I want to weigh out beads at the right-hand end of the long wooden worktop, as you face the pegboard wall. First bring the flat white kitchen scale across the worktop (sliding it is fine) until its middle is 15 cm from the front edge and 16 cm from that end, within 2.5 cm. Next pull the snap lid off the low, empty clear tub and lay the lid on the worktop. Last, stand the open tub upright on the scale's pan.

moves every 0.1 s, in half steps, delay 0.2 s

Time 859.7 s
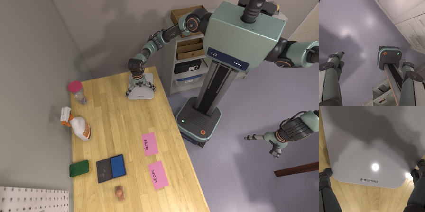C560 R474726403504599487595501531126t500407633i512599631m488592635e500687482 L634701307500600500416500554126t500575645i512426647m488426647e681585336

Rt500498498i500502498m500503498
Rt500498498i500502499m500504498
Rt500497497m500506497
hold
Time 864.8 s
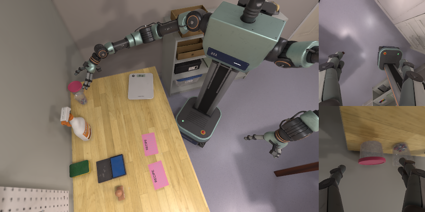C560 R377708415435557450561499421124t500429645i512570646m488570646e486670480 L634701307500600500416500554126t500575645i512426647m488426647e681585336

R482516489t500503500i500495500m500495500 L522484490505482507500t500490500i500511500m500511500
R478520484t500502500i500495500m500495500 L527480486507478509500t500500501i500499500m500499500
R478520484t500502500i500495500m500495500 L526482488508476512500t500498501i500502501m500502501
R482516487t500503500i500495500m500495500 L523486494512476514500t500500499i500502500m500502500
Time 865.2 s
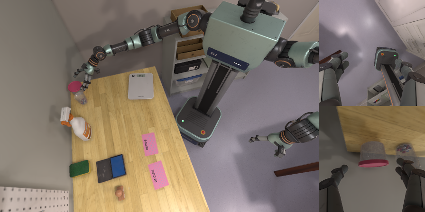C560 R373711413435558450561499421111t500435645i512564647m488564647e485672472 L636699305496600502411495546107t500563646i512439647m488439647e691590337

R488510490t500503500i500495500m500495500 L521490498512476512500t500498499
R493506493t500503500i500495500m500495500 L518492503514478513500t500497499
R496502497t500503500i500495500m500494500 L513496506516482513500t500496500i500501500m500501500
Rt500503500i500495500m500494500 L506500511518484515500t500498500
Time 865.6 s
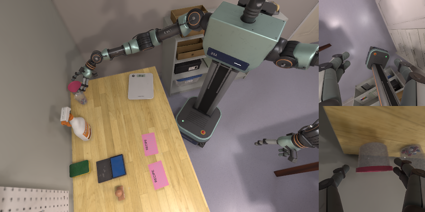C560 R369715410435557450561499421102t500439646i512558647m488558646e483669460 L640696303485599508406484529104t500562646i512441647m488441647e708607342

Rt500504500i500495500m500494500 L500502512518486515500t500498500i500502500m500502500
Rt500504500i500495500m500500501 L493504517520488516500t500501500i500499500m500499500
Rt500504500i500495500m500501500 L490506521520490514500t500496500i500503500m500503500e494490497
Rt500504500i500495500m500502500e500500498 L482506523522494514500t500501500i500500499m500500499e476422484
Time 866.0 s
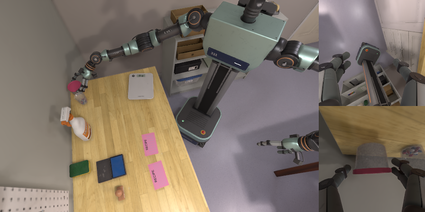C560 R369716409435557450561499421093t500442646i512552647m488552646e482668458 L641696304473595518405470514100t500559646i512442647m488442647e717628345

Rt500504500i500495500 L475504524522498514500e462400473
Rt500504500i500495500 L467502525522500514500
Rt500504500i500495500 L463500524522502516500i500499500m500499500
Rt500504500i500495500 L464502522518502513500
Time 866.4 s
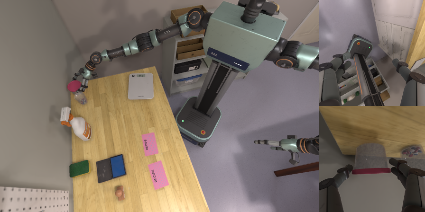C560 R369716410435558450561500420086t500447646i512546646m488553646e482669458 L637697309462587531409459504098t500558646i512443646m488443646e713618342

R504494501t500499500i500499500m500499500 L466500520516504511500
R508484503t500502500i500497500m500496500 L475498518513504508500
R509476506t500507500i500494500m500493500 L484496511507502507500
R513466506t500512500i500491500m500491501 L494496509
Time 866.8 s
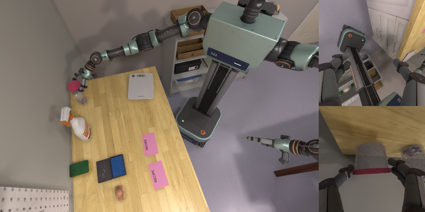C560 R368716409435557450561499420082t500449646i512544646m488553646e483669458 L628698314456578544413451499100t500559646i512442646m488442646e699604334

R515462507
R513466504t500512499i500490499m500490500
R510478502t500511500
R506488501i500490499
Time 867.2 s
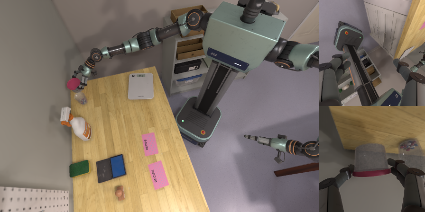C560 R370710410435557450560500420077t500452646i512542647m488550647e484670465 L626697315454575547414448499100t500559646i512442646m488442646e696603333

hold
hold
hold
hold
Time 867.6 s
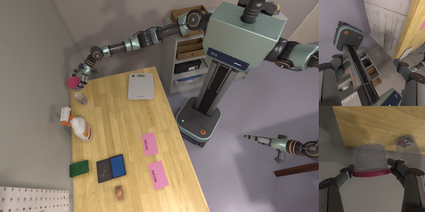C560 R371707410435558450560500420077t500452645i512542647m488550647e484670468 L626697315454575547414448498100t500559646i512442646m488442646e696603333

hold
L504496503
hold
hold
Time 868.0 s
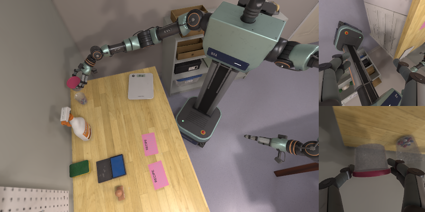C560 R371707410435558450561500420077t500452645i512542647m488550647e484670468 L626697315454575547414448498100t500559646i512442646m488442646e696603333

L504498503
hold
hold
R510488502498498502500 L504496501500498502500
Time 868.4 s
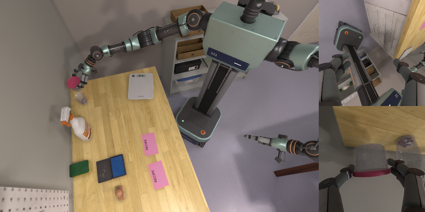C560 R371707410435558450561500420077t500452645i512542647m488550647e484670468 L626697315454575547414448498100t500559646i512442646m488442646e696603333

R520476503495494503500 L506494499501496506500
R533458508491490505500 L509492495500492514500
R546444506489488506500 L509492493499488518500
R561438498484484507500 L505492493498486522500
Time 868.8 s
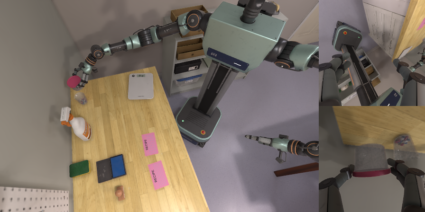C560 R373704411436555447563499422077t500452645i512542647m488550647e484670472 L626696315451574546416446497100t500559646i512442646m488442646e699605334

R571444486483480507500 L497492491498486524500
R580458469483480507500 L486480485496488526500
R583474456483480505500 L480464476490492525500
R584486448483482505500 L474438463480494521500e524562523
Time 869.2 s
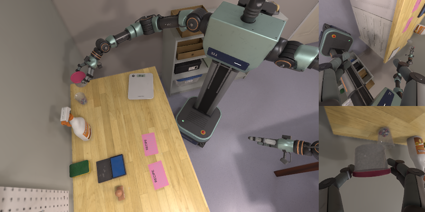C560 R384694410439547436570495429077t500452645i512542647m488550647e486662491 L626695313437566540425434490100t500559646i512442646m488442646e712619340

R585492442483482507500 L473422455476494520500e517578517
R586494440484482507500 L481440448482490519500e505600515
R588492438484482507500 L488470443490484521500e493606507
R586492438485482505500 L488502441500478520500
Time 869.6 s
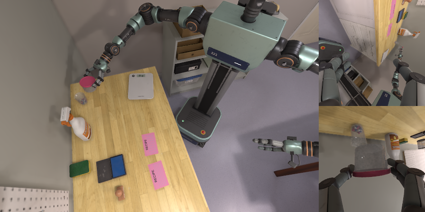C560 R405690396448534422580490442077t500452645i512542647m488550647e486648499 L620681303423558527439421497100t500559646i512442646m488442646e718634345

R588492438483482505500 L484520438506474521500
R586492440483482507500 L473534445512476522500
R586492438484482507500 L460538450515478521500
R588494436484482507500 L442542459519480520500
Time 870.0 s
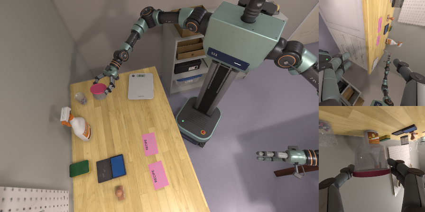C560 R423689383457522413588487453077t500452645i512542647m488550647e488654500 L616682290412546515453413487100t500559646i512442646m488442646e714657347

R586494438484484507500 L431540468521482518500
R586494438484484507500 L418538480524486516500
R586492438485482505500 L410534490524492516500
R588490438483482505500 L403528499522496514500
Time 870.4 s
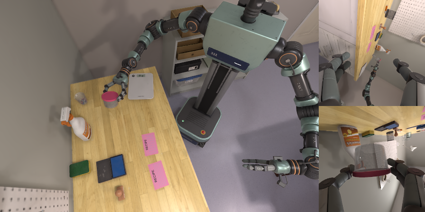C560 R441687369467509406593488466077t500452645i512542647m488550647e496673496 L603691281405530508469411468100t500559646i512442646m488442646e697681347

R588492438483482507500 L399522507522498512500
R586494440484482507500 L400514515521500510500
R588492438484482507500 L399508523521502508500
R586492440484482507500 L402502528519504505500
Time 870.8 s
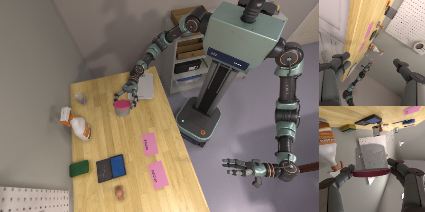C560 R460686356479497402597489480077t500452645i512542647m488550647e507692486 L581697281402519510479415452100t500559646i512442646m488442646e675694347

R584494439484482507500 L401498531517506505500
R586494440485482505500 L400492535515508505500
R583494441485482505500 L406488538513508504500
R574494448487484506500 L409486545514510502500
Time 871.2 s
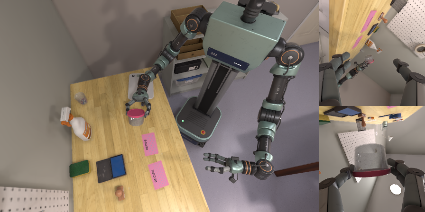C560 R478685342492484402600493493077t500452645i512542647m488550647e521705470 L559697287402512516480421441100t500559646i512442646m488442646e655698348

R564494456489486506500 L410482549514512502500
R546496467491490505500 L410476553514512502500
R530498481495494503500 L413474554512512502500
R514498492 L419474557510512500500
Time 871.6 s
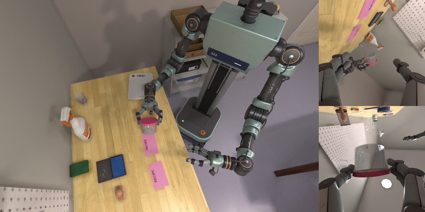C560 R494683331504475403600496505077t500452645i512542647m488550647e533710455 L539694297403508525477428435100t500559646i512442646m488442646e638697350

L423472558508512499500
L432472555508510499500
L445474547506510501500
L463480536504508501500
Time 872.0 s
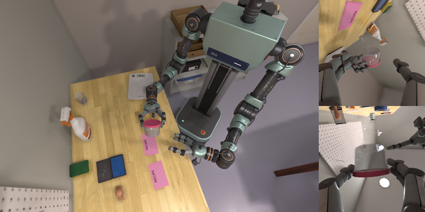C560 R496684329505474404600497506077t500452645i512542647m488550647e536711452 L521689309406505534471433432100t500559646i512442646m488442646e623694354

L478488523502504500500
L492494513
hold
hold
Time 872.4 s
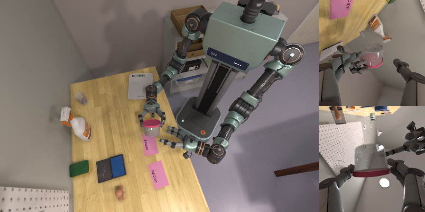C560 R496684329505474404600497506077t500452645i512542647m488550647e536710452 L513686315408504538468434431100t500559646i512442646m488442646e616691356

hold
L493498503t500494500i500506500m500506500
L484498509
L471500515502500500500
L460502519i500506500m500506500
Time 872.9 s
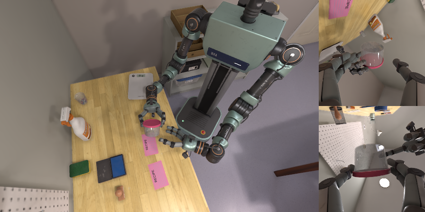C560 R496684329505474404600497506077t500452645i512542647m488550647e536710452 L512686316408504538469434431095t500557646i512444646m488444646e615691356

L454502520i500506500m500506500
L456500521t500499500i500506500m500506500
L462498518t500497500i500506500m500506500
L473500516t500496500i500505500m500505500
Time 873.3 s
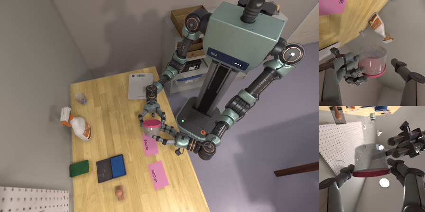C560 R496684329505474404600497506077t500452645i512542647m488550647e536710452 L503686319408504538469435431085t500554646i512451646m488451646e610688358

L484498509t500496500i500505500m500505500
L493498505t500496500i500505500m500505500
Lt500496499i500505500m500501500
Lt500496499i500505500
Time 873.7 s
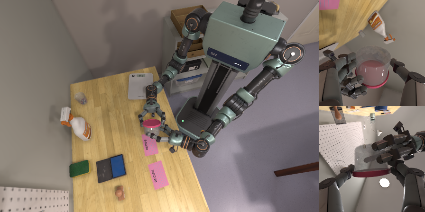C560 R496684329505474404600497506077t500452646i512541647m488550647e536710452 L498686322408504538468435431076t500550646i512457646m488456646e606685358

L502496502500500500500t500499500i500501500m500501500
Lt500486499i500510499m500512499
Lt500472496i500521497m500523497
Lt500463492i500528494m500530495
hold
Lt500462491i500530493m500531494
Rt500509500i500493499m500493500
R504496503504500501500t500503500i500498500m500498500
R504496503508500501500t500499500i500501500m500501500
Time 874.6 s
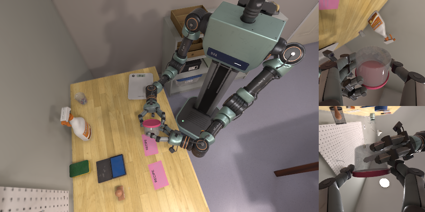C560 R496684329505474404600497506077t500452646i512541647m488549647e536710452 L497687322408504538468435431069t500546645i512461646m488458646e606685358

R504494503516500501500t500498500i500502500m500502500
R504492503522498502500t500497500i500503500m500503500
R502490502528498503500t500496500i500505500m500505500
R502488500534500502500t500492500i500514500m500508500
